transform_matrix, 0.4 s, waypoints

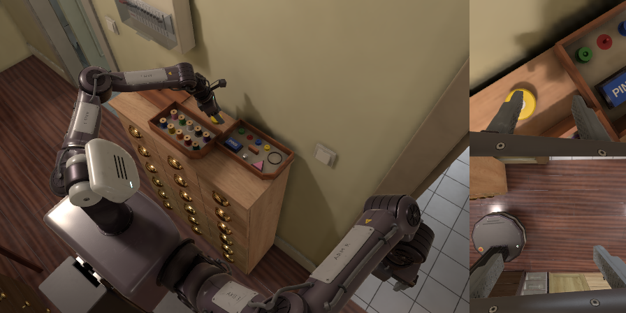R 348 -529 279, 0 0 -100, 0 -100 0, 110. L 660 202 79, 29 -26 -92, -66 -75 0, 59. Base. Camera -11 -400 1087, 44 35 -83, 59 -80 -2
right matrix: 1.000 0.000 -0.002 0.348 0.000 -1.000 0.002 -0.529 -0.002 -0.002 -1.000 0.279; gripper: 0.110
left matrix: 0.692 -0.660 0.292 0.660 -0.607 -0.751 -0.259 0.202 0.390 0.002 -0.921 0.079; gripper: 0.059
base: 0.000 0.000 0.000

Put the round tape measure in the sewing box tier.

right matrix: 1.000 0.000 -0.002 0.349 0.000 -1.000 0.003 -0.529 -0.002 -0.003 -1.000 0.279
left matrix: 0.605 -0.758 0.244 0.678 -0.703 -0.653 -0.282 0.241 0.373 -0.001 -0.928 0.048
